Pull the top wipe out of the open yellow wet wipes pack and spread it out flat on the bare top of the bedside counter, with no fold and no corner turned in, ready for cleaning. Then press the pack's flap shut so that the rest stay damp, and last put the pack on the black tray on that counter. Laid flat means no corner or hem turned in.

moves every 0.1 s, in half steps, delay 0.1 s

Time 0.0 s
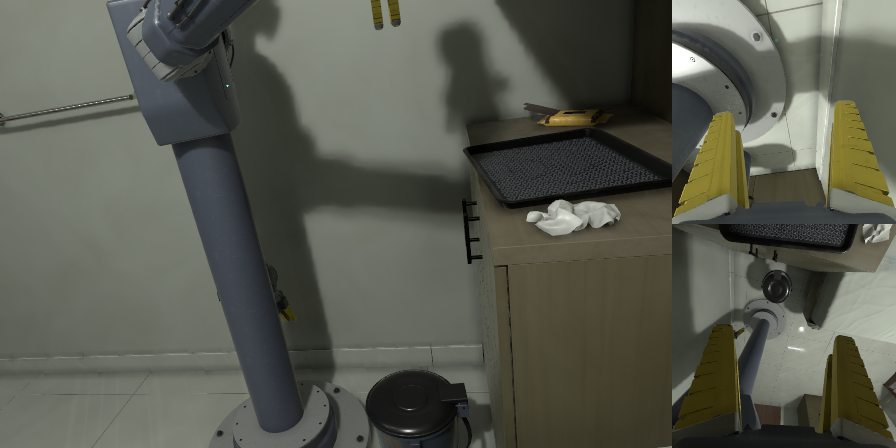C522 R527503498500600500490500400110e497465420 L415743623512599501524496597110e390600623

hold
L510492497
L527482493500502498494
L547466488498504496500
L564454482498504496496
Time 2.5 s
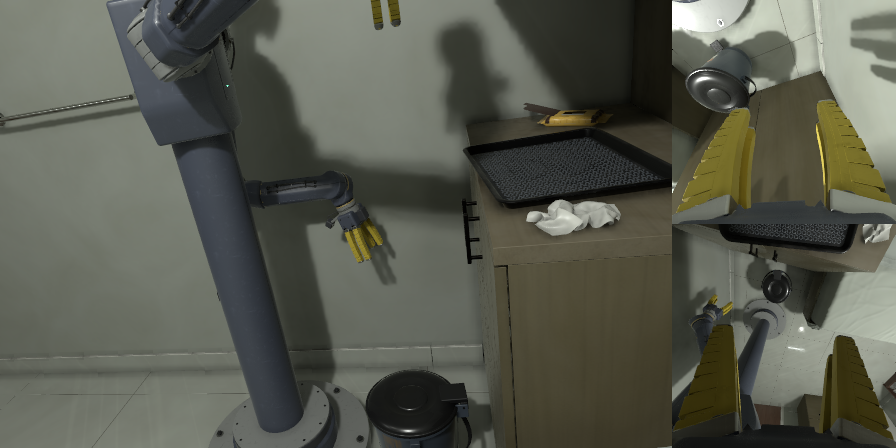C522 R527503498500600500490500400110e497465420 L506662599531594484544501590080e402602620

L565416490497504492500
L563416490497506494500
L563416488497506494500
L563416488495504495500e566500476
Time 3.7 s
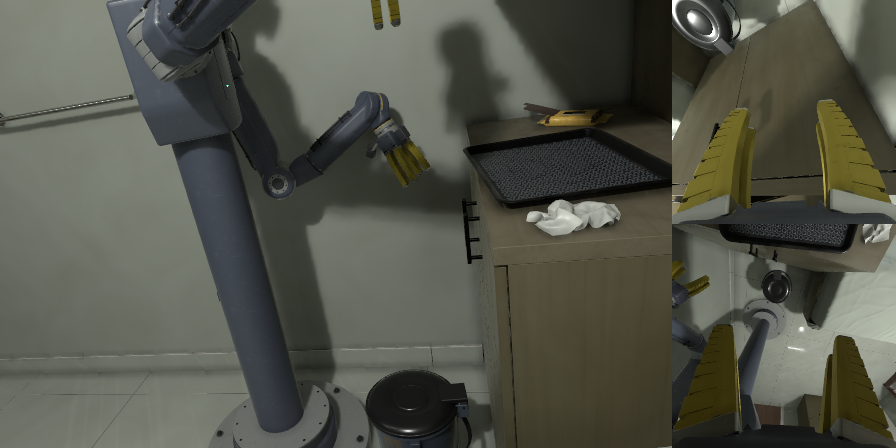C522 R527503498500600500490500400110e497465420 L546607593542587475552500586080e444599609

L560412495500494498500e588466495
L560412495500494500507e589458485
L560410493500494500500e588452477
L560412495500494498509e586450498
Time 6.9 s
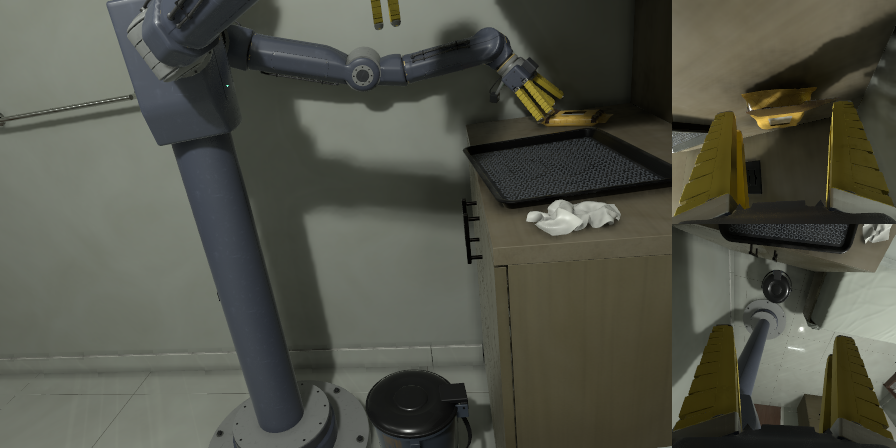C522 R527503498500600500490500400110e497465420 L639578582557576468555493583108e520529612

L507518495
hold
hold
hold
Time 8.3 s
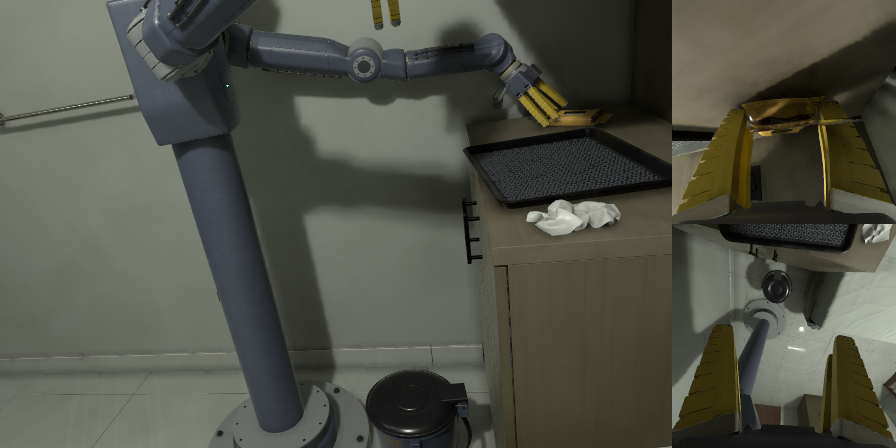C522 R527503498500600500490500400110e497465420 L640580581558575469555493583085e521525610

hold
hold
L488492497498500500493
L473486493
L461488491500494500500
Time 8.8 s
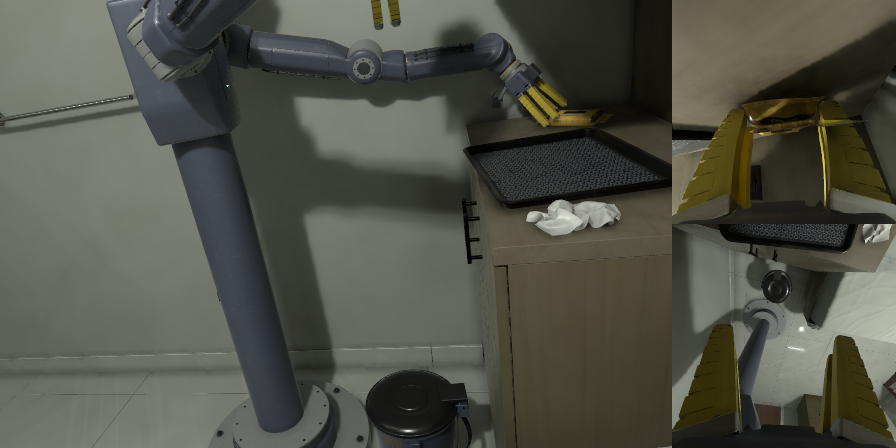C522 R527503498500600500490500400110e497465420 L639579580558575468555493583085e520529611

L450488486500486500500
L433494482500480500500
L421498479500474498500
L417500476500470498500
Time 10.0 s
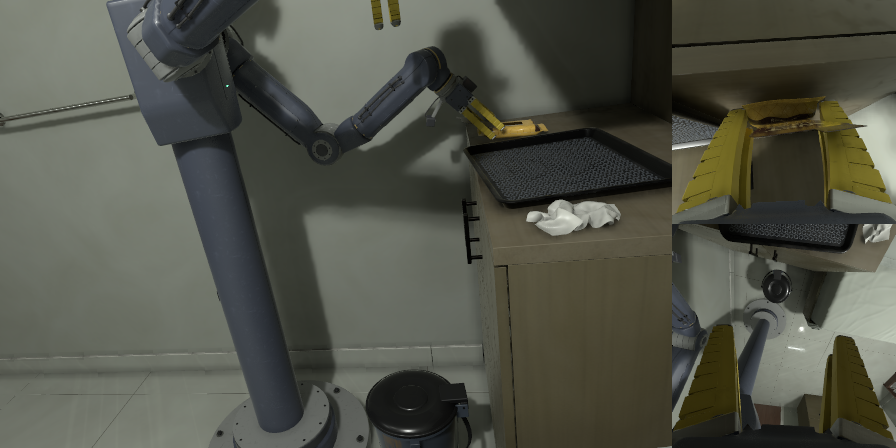C522 R527503498500600500490500400110e497465420 L592577569566575501506493600085e483577596

L477514493
L487508495
hold
hold
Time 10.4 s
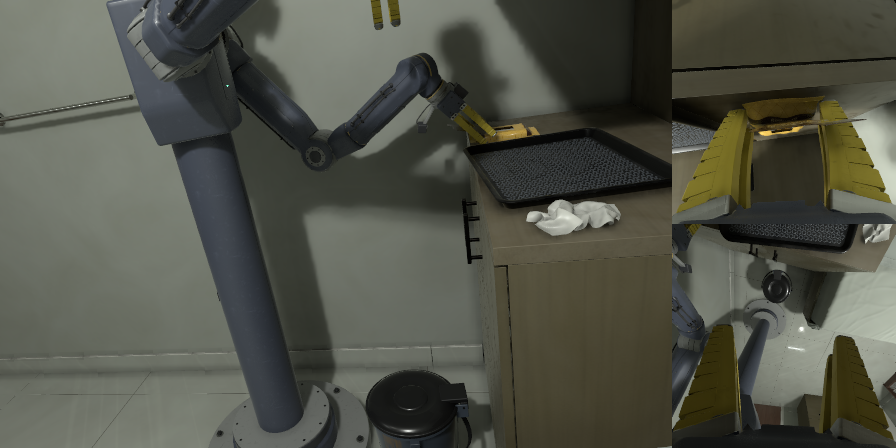C522 R527503498500600500490500400110e497465420 L588580567566575502505493600085e480579596

hold
L502502500500500500520
hold
hold
hold
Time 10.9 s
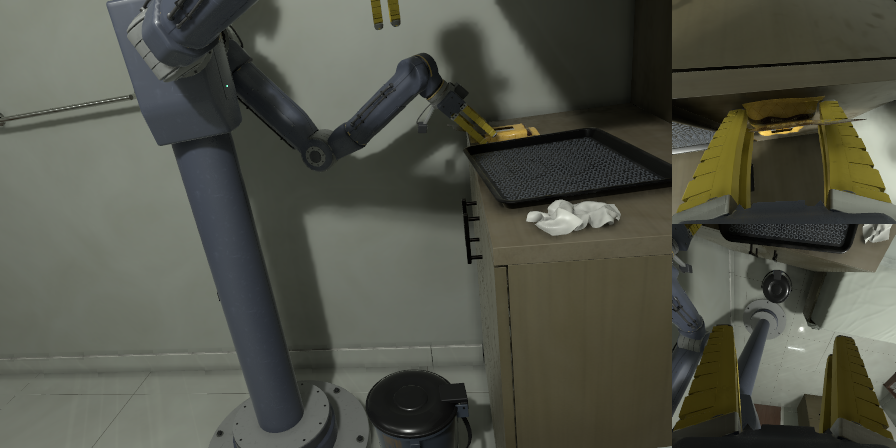C522 R527503498500600500490500400110e497465420 L588580567566575502505493600091e481579596

hold
hold
hold
L500498500
L498486500500502500500
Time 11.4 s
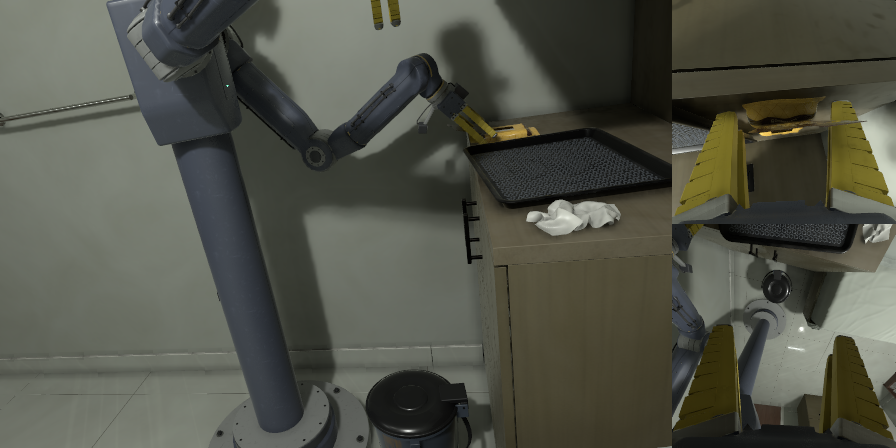C522 R527503498500600500490500400110e497465420 L588580567566575502505493600105e481579596

L498468500500504502500e514490500
L500454500502510502497e523482505
L504452498502516504500e527478503
L507462495502522504500
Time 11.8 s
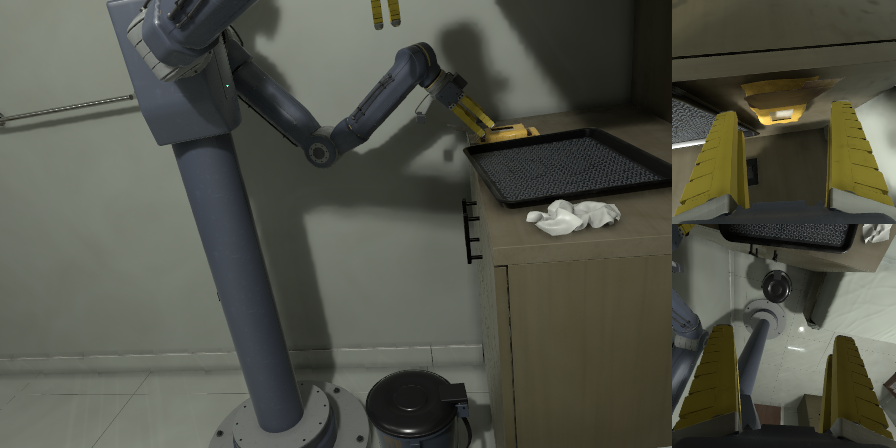C522 R527503498500600500490500400110e497465420 L588571567565576498512492599102e485576596

L509476495505528505494
L510488497505532507487
L510492497505536507500
L512492497505536505491
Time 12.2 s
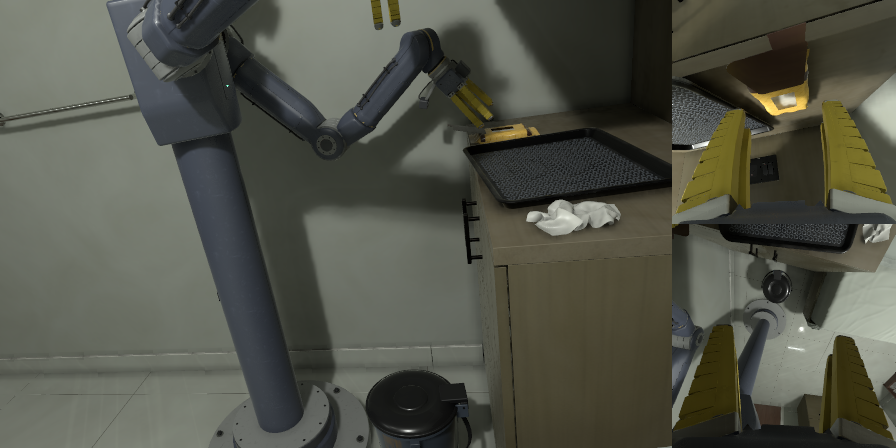C522 R527503498500600500490500400110e497465420 L590568566560579488532490594090e489573598

L512494497505536505500
L511494493505536507491
L511494493505536507500
L514494496505534507491
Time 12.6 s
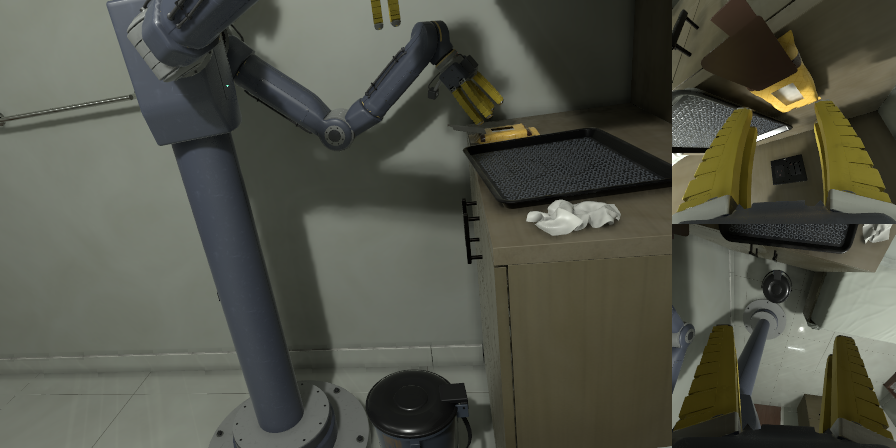C522 R527503498500600500490500400110e497465420 L592566564550583474560488579075e496566604

L514494496505534505500
L511496495507536505491
L511498495507536507500
L510500497505536507490
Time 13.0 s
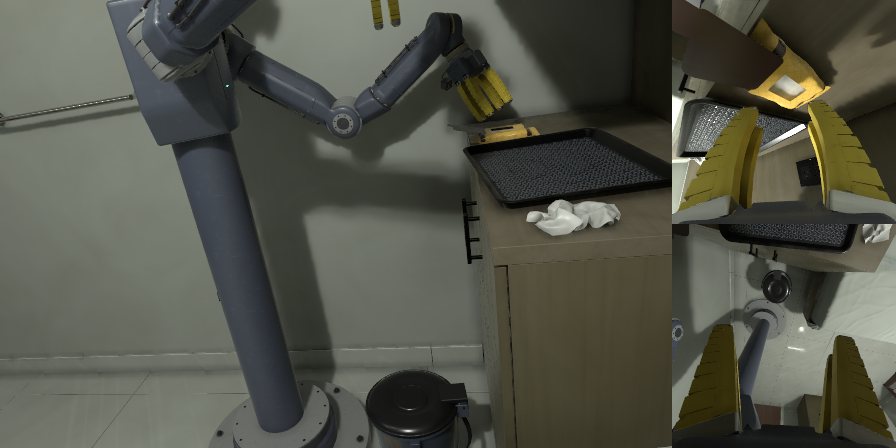C522 R527503498500600500490500400110e497465420 L595565563537587466580489559061e503559607

L508502497505536507500
L506504497505536505490
L504504500505536505500
L504506500505534507490
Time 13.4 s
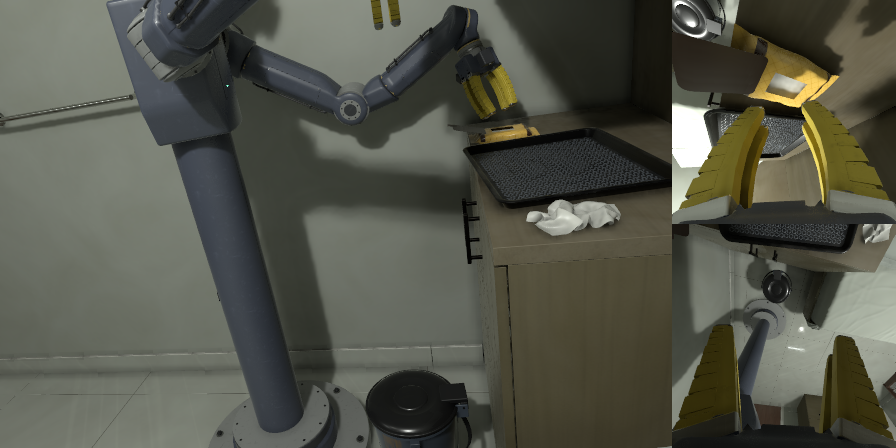C522 R527503498500600500490500400110e497465420 L597566563525589462592491537045e508553608

L506506497505534507500
L504506498507536505489
L504506500507536505500
L504506500505534507490
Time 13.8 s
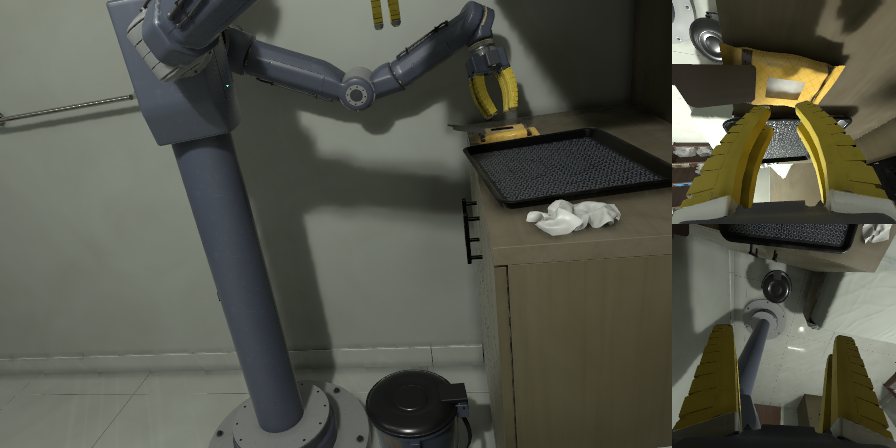C522 R527503498500600500490500400110e497465420 L598567563509592461599495511029e513543608

L506506499505532505500
L504506500504528503495
L502504500504522503500
L502502500502512502500
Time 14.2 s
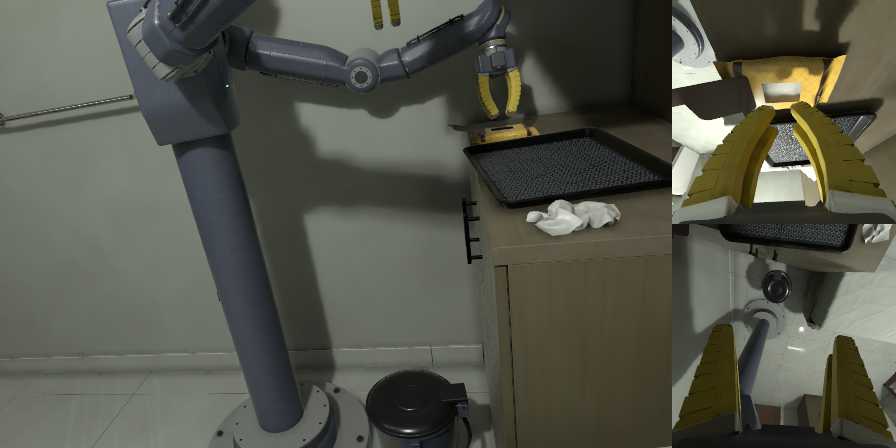C522 R527503498500600500490500400110e497465420 L598569563495593464599500485020e519529605

hold
L500500502500500500500
hold
hold
L498508500498504500494
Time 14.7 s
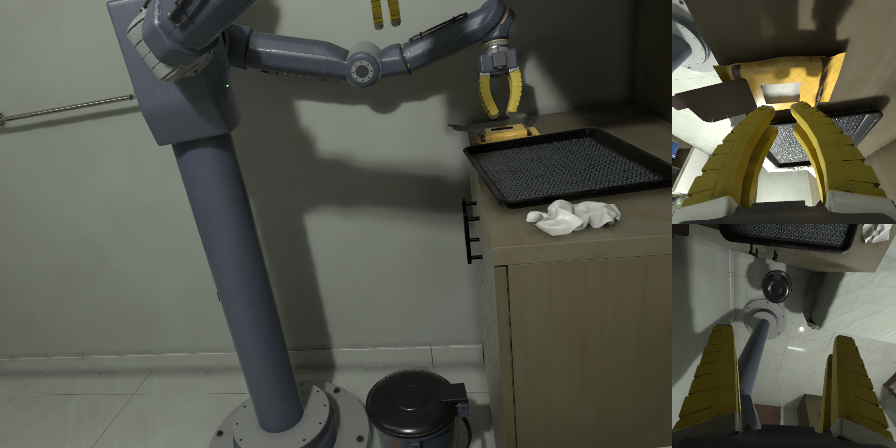C522 R527503498500600500490500400110e497465420 L599569563494593464599500484020e519527605

L498516500
L498518500498502500500
L500518500
L500518500
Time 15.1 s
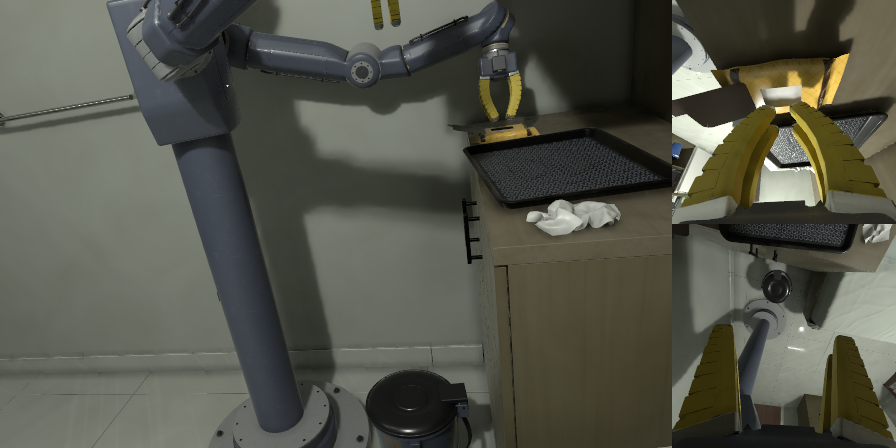C522 R527503498500600500490500400110e497465420 L598571563493593463598500482015e519528605

L500516500
L500516500
L500514500
L500512500
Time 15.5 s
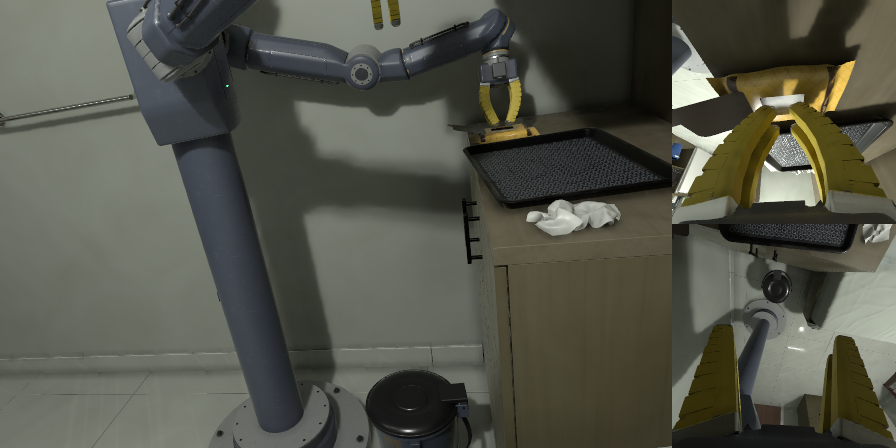C522 R527503498500600500490500400110e497465420 L598576563493593463598500481015e519529605

L500510500
L500508500
L500506500
hold
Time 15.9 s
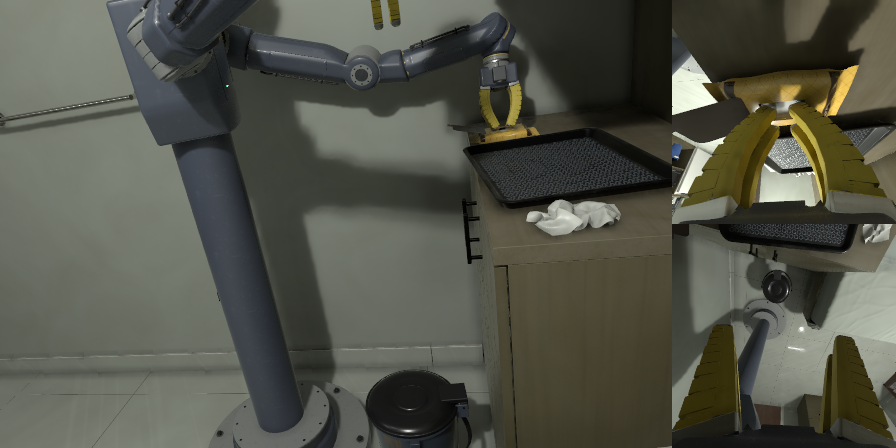C522 R527503498500600500490500400110e497465420 L598577563493593463598500481015e519529605

hold
hold
hold
L500506500500500500494
hold
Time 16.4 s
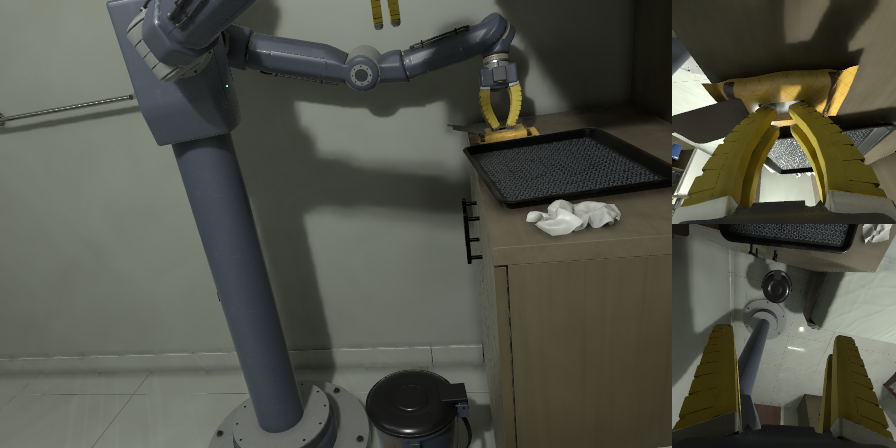C522 R527503498500600500490500400110e497465420 L598577563494593463598500481015e519530605

hold
hold
hold
L500500500
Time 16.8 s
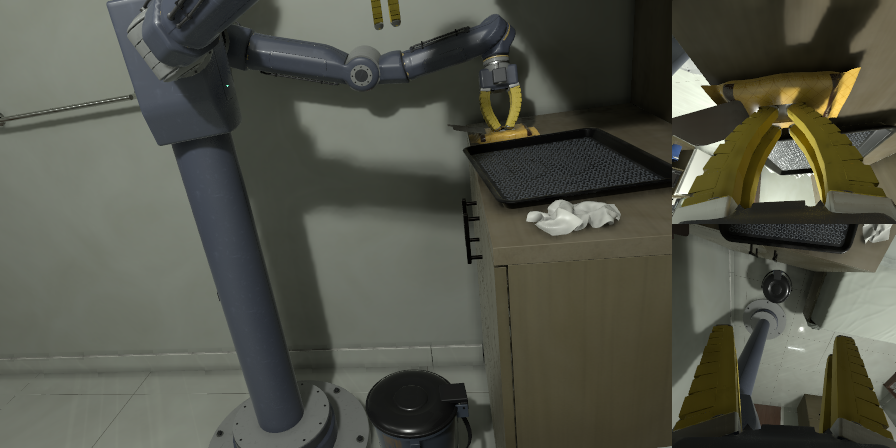C522 R527503498500600500490500400110e497465420 L598578563493593463598500481010e519530605

hold
hold
L500500500500500500504
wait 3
L500502498500500500504
L500502498500502500497
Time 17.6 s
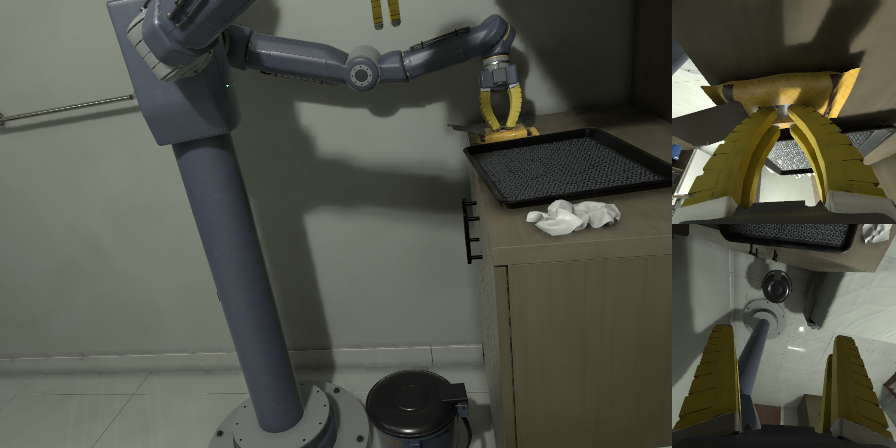C522 R527503498500600500490500400110e497465420 L598578563493593463598500481013e519530605

hold
L500504500
L500504500500500500495
hold
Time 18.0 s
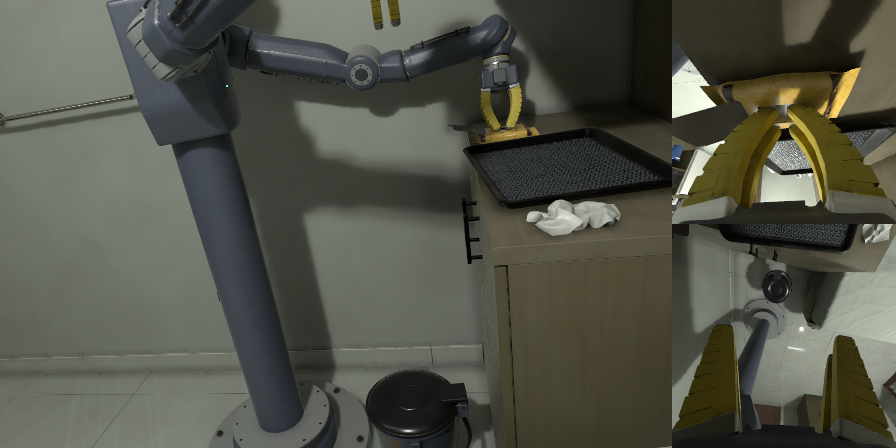C522 R527503498500600500490500400110e497465420 L598578563493593464598500481009e519529605

L500504498
hold
L500504500500500500497
hold
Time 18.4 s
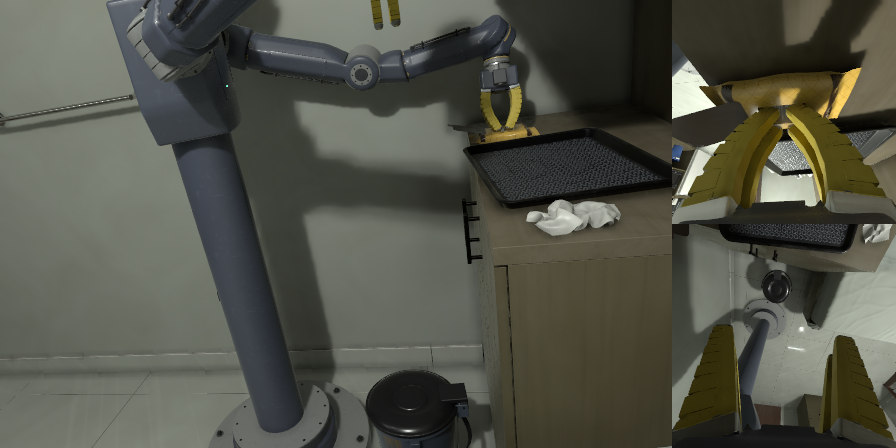C522 R527503498500600500490500400110e497465420 L598579562493593464598500481001e519529604

hold
hold
L498504500
hold
hold
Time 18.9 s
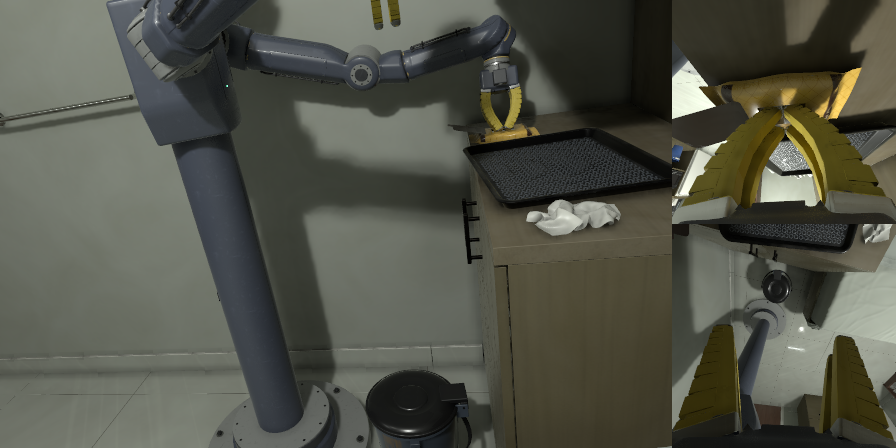C522 R527503498500600500490500400110e497465420 L598579562493593464598499481001e519529604

hold
L500506500
hold
hold
hold
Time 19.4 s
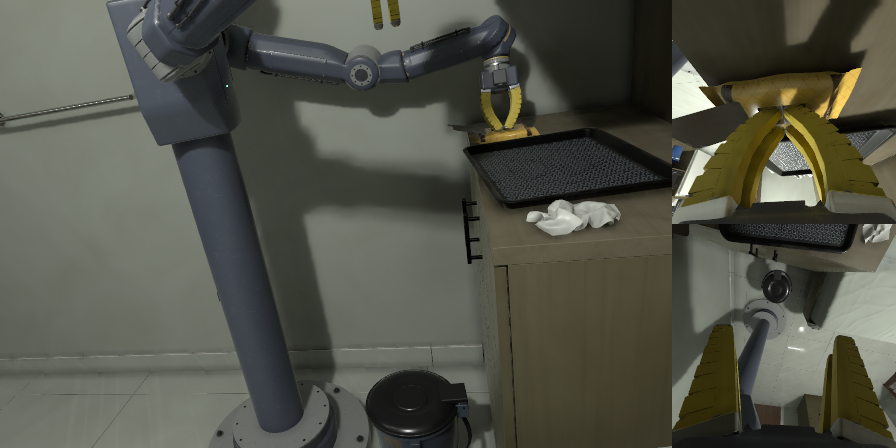C522 R527503498500600500490500400110e497465420 L598579562493593464598499481001e519529604

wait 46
L500500500
hold
hold
hold
L500500500
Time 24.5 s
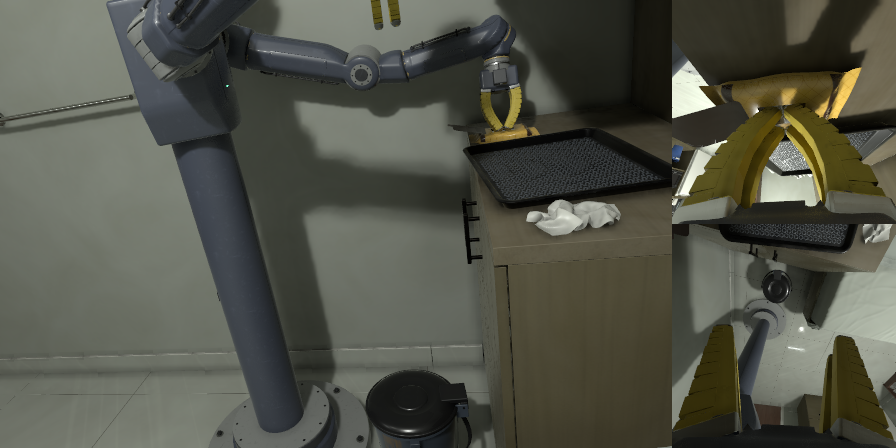C522 R527503498500600500490500400110e497465420 L598579562493593464598500481001e519529604

hold
hold
hold
L500500500500500500506
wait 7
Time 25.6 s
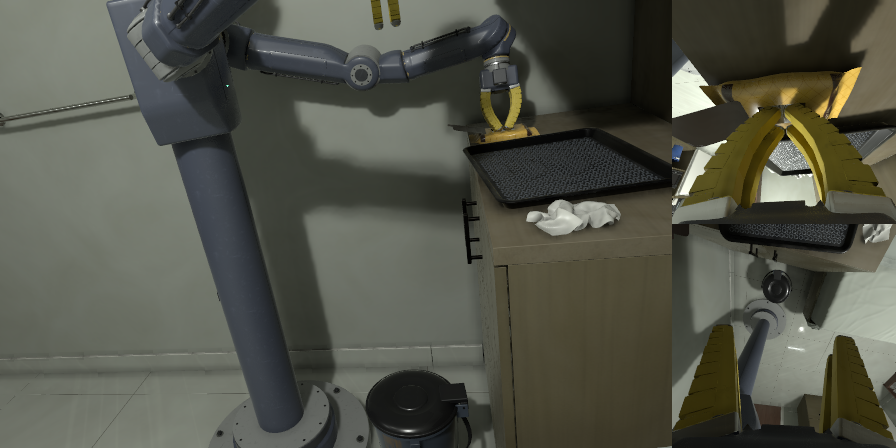C522 R527503498500600500490500400110e497465420 L598579562493593464598500481005e519529604

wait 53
L500498502500500500508
L498494504498498502500
L498492502
L500494500
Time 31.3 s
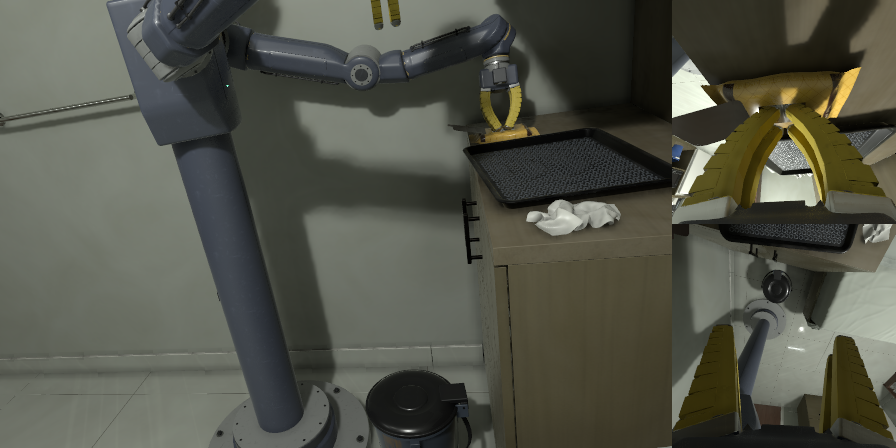C522 R527503498500600500490500400110e497465420 L598578563493593463598500482005e519529605

L500496498
L500498500
hold
L500500500500500500503
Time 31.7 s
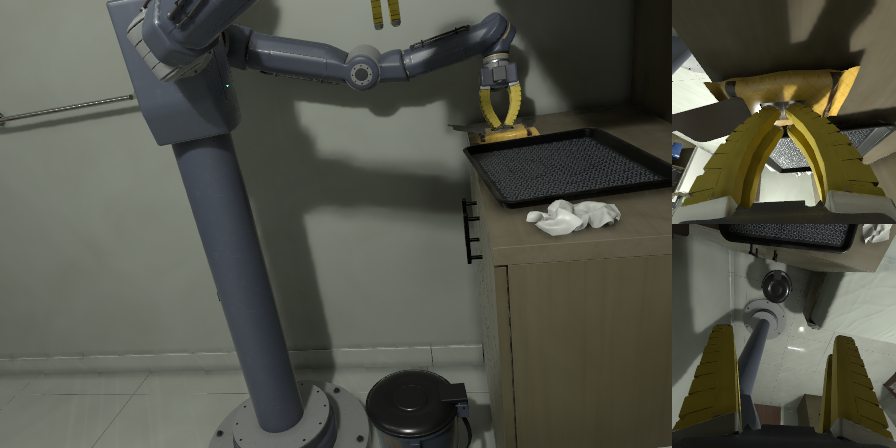C522 R527503498500600500490500400110e497465420 L598577563493593463598500482006e519529605

L500500500
hold
hold
hold
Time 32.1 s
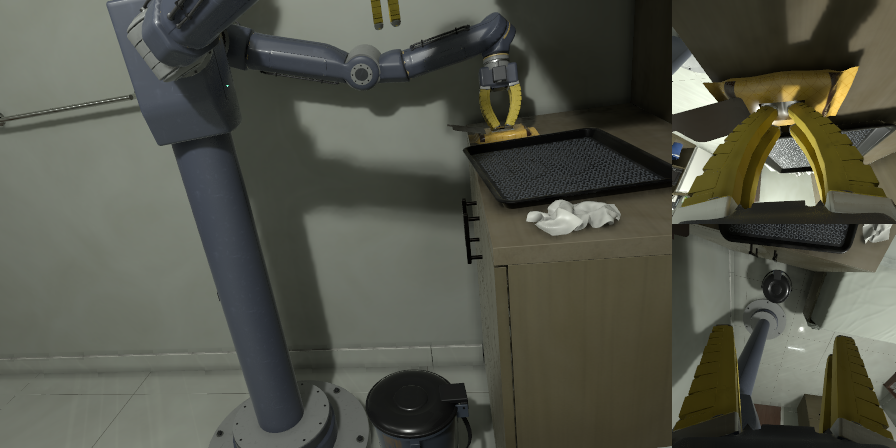C522 R527503498500600500490500400110e497465420 L598577563493593463598500482010e519529605

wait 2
L500502500
L500504500
L500508500
L500510500
